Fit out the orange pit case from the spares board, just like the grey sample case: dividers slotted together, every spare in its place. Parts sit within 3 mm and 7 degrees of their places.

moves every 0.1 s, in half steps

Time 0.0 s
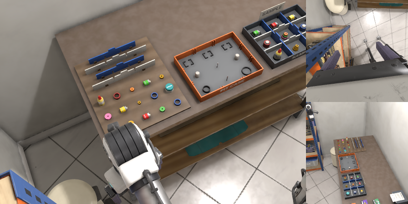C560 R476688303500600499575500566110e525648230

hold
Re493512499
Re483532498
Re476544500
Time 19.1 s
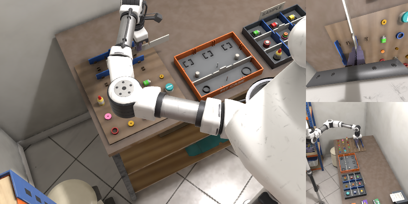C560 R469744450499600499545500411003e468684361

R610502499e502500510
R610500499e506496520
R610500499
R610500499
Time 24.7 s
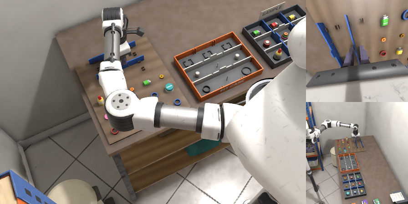C560 R451751440500600499545499411018e466686352

R449506496
R473508497
hold
hold
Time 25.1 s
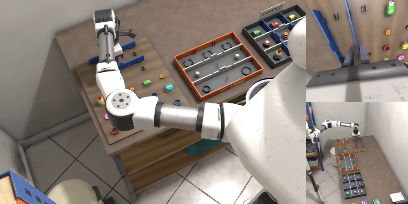C560 R444752439500600499545499411018e466687353

R500500500
hold
R501504501
R506510503
R512520505
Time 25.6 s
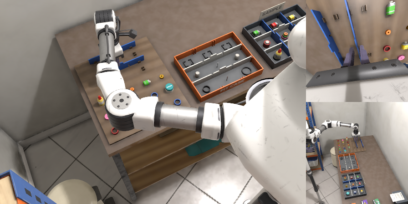C560 R445753439500600499545499411018e466687353

R513532507
R513534507
R510528507
R507516504
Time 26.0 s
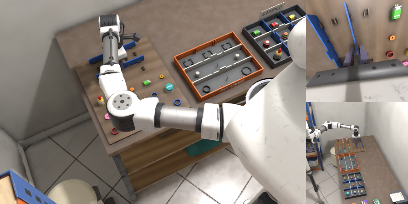C560 R447759441500600499545499411018e466691354

hold
hold
R500500500500500500482
hold
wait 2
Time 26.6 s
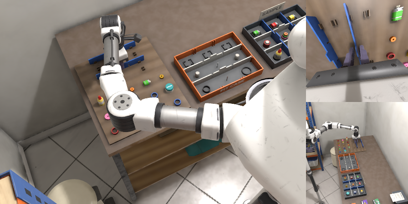C560 R448760441500600499545499411011e467691354

hold
hold
hold
hold
R500486500
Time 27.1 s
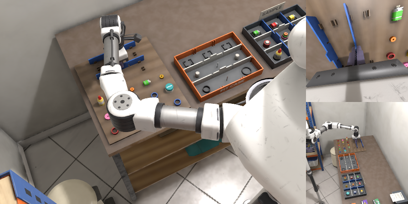C560 R448760441500600499545499411003e467691354

R500470500e499480499
R508452500500498500500e498468493
R521440501500492500500
R545444501500480500500
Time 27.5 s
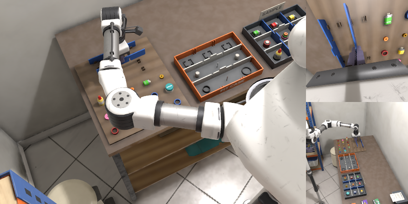C560 R451749441499600499549500413003e466686353

R567458502500470500500
R581476504500464500500e500484497
R588490505499462499500e500490503
R591496505500462497500
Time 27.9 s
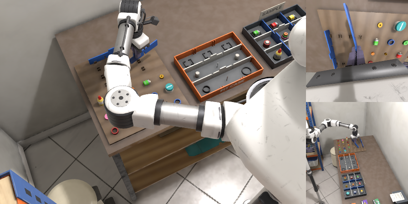C560 R468745442499600499570500428003e466683353

R589500504500462497500
R589502504499462499500
R589500504500462500500
R591500505500462500500
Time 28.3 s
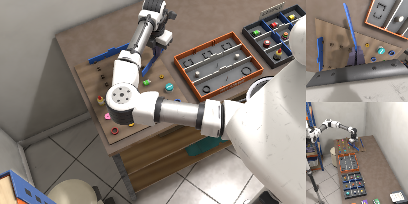C560 R487745443499600500587501451003e467684355

R589500504501462499500
R588498505500462497500
R588498505499462499500
R589500504500462500500
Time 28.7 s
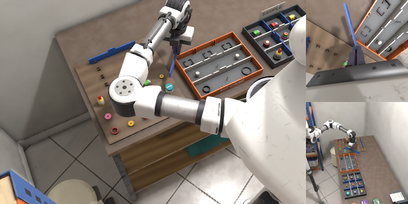C560 R503745444500600500596500473003e468685362

R589500504500462500500
R589500504500462500500
R589500504499462499500
R589500504499462499500
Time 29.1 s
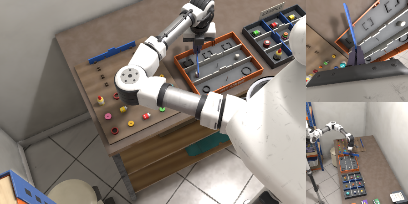C560 R525745445499600500600501504003e471687372

R589500504500462500500
R589502504500462500500
R589504504500462500500
R585510505500462500500
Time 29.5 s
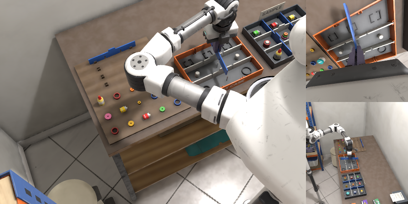C560 R541745446499600500596501528003e477689385

R578518504500466500500e532456557
R552524502500478500500e523456540
R524524500500490500500e512486519
R508518500500496497500
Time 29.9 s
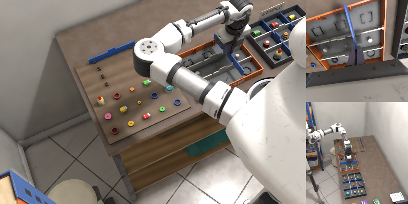C560 R553750447498600499590502544003e483684393

hold
hold
hold
R499506501
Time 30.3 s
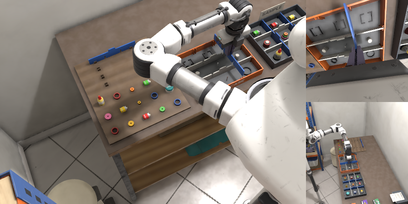C560 R553750447499600500589501545003e483685393

R500512503
R501516501
R503520500
R500528500
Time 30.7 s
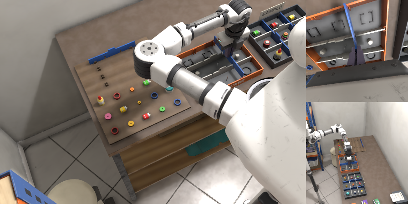C560 R554754447499600500589501545003e483687394

R500534500
R500532500
R500526500
R500514500
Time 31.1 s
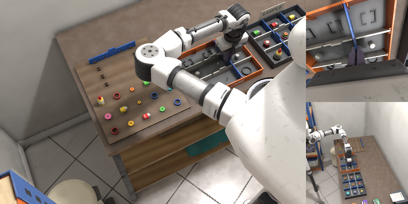C560 R554760447499600500589501545003e483690394

hold
hold
R500500500500500500512
hold
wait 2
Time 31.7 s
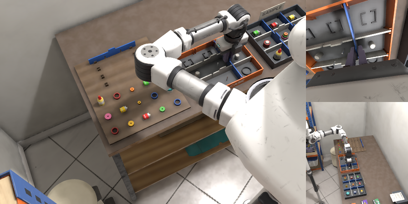C560 R554761447499600500589501545010e483691394

hold
hold
R500494500
R500482500e500486500
R490466502500502500500e494476495
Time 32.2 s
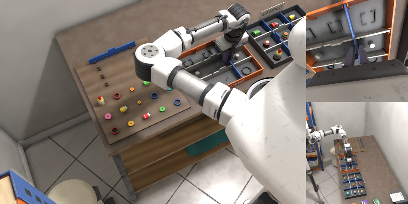C560 R554759447499600500589501545015e483690394

R475452504500508500500e485468484
R451456503500518500503
R425468507500528500500
R410486509500534500500
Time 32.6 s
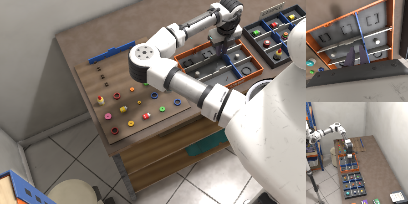C560 R544751448499600500594501534018e479684387

R406496511500538500500e471494449
R403500511500538500500e473494447
R404502509500538500500e475498450
R404502509500536500500e481500458
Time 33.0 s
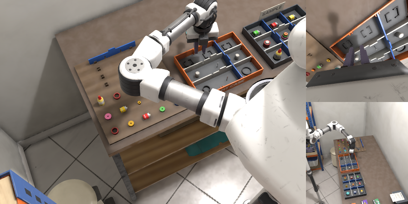C560 R526750450500600500599500510018e473684376

R404500512500536500500e484496461
R403500511500538500500e486500465
R404500509501538501500e487502467
R404500509501538501500
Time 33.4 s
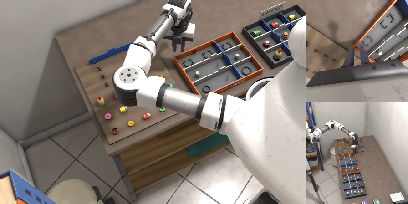C560 R505750452500600499599500483018e470684369

R404500509501538501500
R403500511500538500500e494498486
R403500511500538500500e497498492
R404500509501538501500e498500496
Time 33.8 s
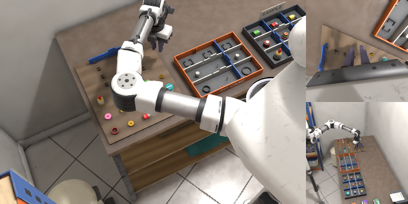C560 R485750453501600499590499456018e469684366

R404500509501538501500
R404500509500538503500
R406500511500538503500
R406500511500538500500e505498518
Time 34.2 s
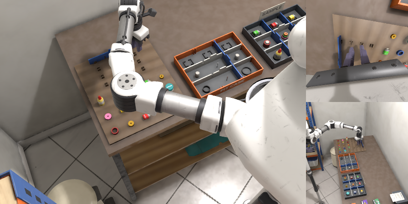C560 R465750455500600499575500433018e469685366

R403500511500538500500
R404502509500536503500
R410504509500536503500
R425506507500528503500
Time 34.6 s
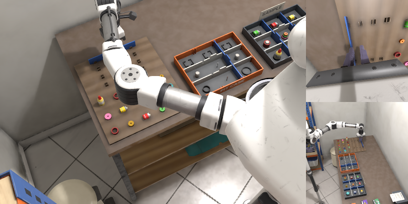C560 R442750457500600499551499414018e471686373

R448508506501516501500
R472506504
R487502502
hold
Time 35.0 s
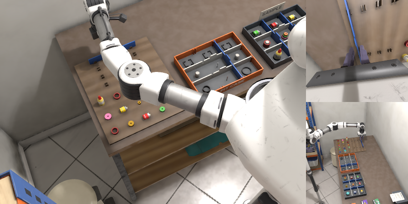C560 R435752458500600499545499411018e473687377

hold
hold
R504508501
R510518504
R513528507
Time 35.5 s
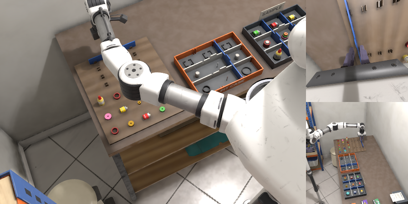C560 R435753458500600500545500411018e473688377

R514534508e503510506
R513532507
R510522504
R504512501
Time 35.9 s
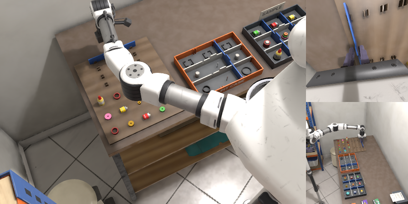C560 R438759459500600499545500411018e474691378

hold
R500500500
R500500500500500500482
R500500500
hold
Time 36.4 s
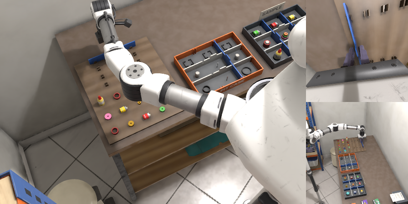C560 R438760459500600500545500411018e474691378

hold
hold
hold
hold
hold
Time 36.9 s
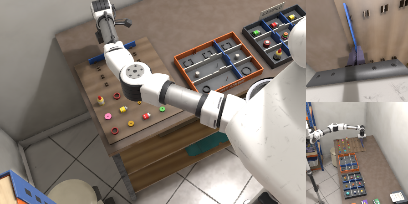C560 R438760459500600500545500411003e474691378

R500486500
R501470499
R510452498500496500500
R521442495500492500500
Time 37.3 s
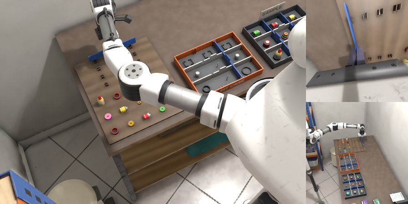C560 R439754459500600500546500411003e473688376

R542446490500480500500e486468471
R563462485499468499500
R574478482499464499500
R578492480499462499500
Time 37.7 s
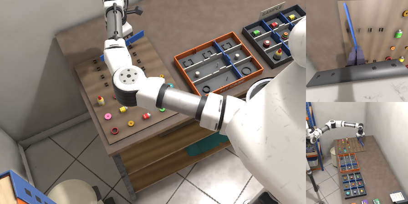C560 R453746456499600499565500424003e470683369

R581498480501462499500
R581500480501462499500
R581500480500462497500
R580500481499462499500
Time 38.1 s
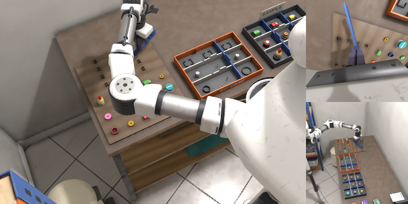C560 R470745452499600500584501445003e468684363

R580502481499462499500
R580502479499462499500
R580500479500462497500
R578500480501462499500
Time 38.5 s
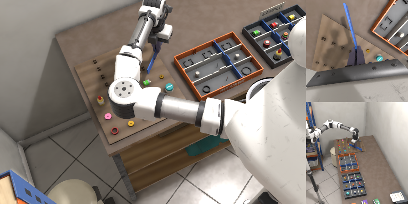C560 R487745448499600500596501470003e468685361

R580500481500462500500
R580500481499464499500
R580500481499464499500
R578500480499462499500
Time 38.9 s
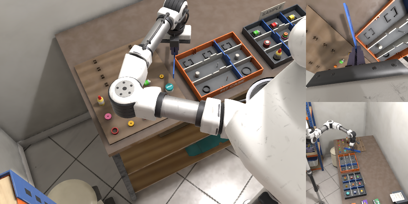C560 R503746444499600500600501497003e468686362

R578500480500462500500
R578500480500462500500
R578502480500462500500
R578504480499462499500
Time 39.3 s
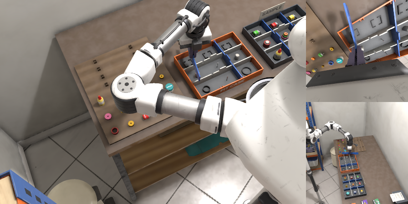C560 R518746441498600500598501522003e469687366

R578508480499462499500
R571514482499466499500
R550522487500478500500
R525524493500490500500
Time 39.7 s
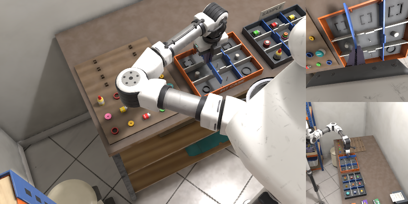C560 R533749437499600500590501544003e471690372

R510514498
R503504500
R500500500
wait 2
R500506500500498500500
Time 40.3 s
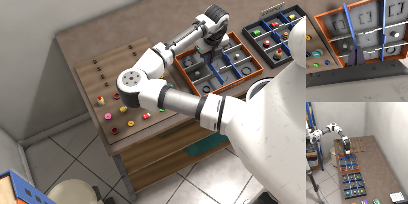C560 R534751437499600500590501545003e472692373

R500512500
R500516500
R500520500
R500528500
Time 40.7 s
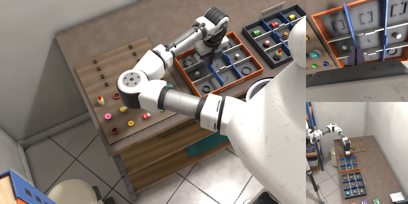C560 R534754437499600499589501545003e472694373

R500534500
R500532500
R500526500
R500514500
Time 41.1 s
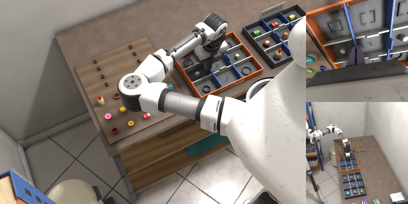C560 R533760437499600499589501545003e472697372

hold
hold
R500502500500500500512
hold
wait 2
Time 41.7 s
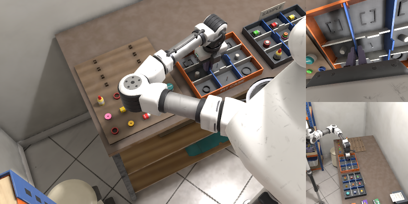C560 R534761437499600499589501545009e472698372

hold
hold
R500494500
R500482500
R493468496e496476496
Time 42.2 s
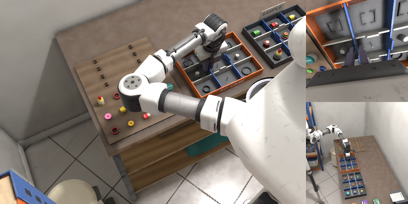C560 R534759437499600500589501545015e472697372

R481456491
R463458482500500500530
R441472470
R423488459
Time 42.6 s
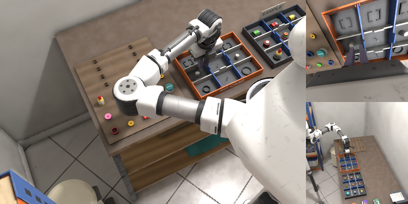C560 R528752434499600500589501545015e469692364

R415496454e478492403
R413500452e484490403
R413502452500500500500e491490407
R418508456
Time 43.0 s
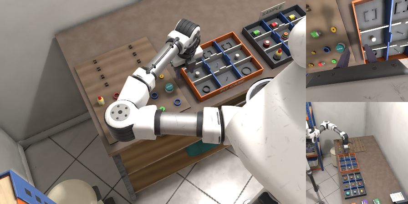C560 R508751423499600500589501545045e465691344

R426516462
R445524471
R470526483
R487518493
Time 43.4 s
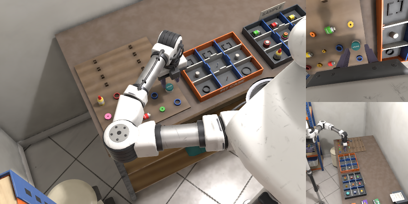C560 R496756416500600500589501545045e466692332

R496508499
R500502500
hold
hold
R501506499
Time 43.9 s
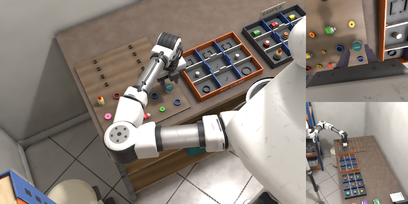C560 R496757416499600499589501545045e466693332

R501512499
R500520500
R500526500
R500526500
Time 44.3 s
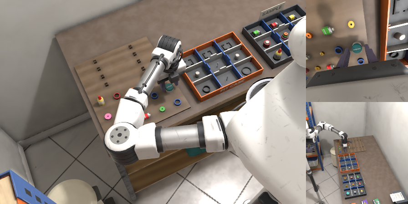C560 R496761416499600499589501545045e466695332

R500518500
hold
hold
R500500500500500500460
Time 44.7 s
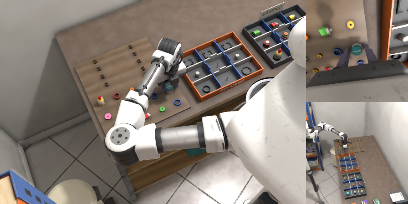C560 R496763416499600499589501545045e466696332

R500500500500500500460
R500500500500500500460
R500500500500500500462
hold
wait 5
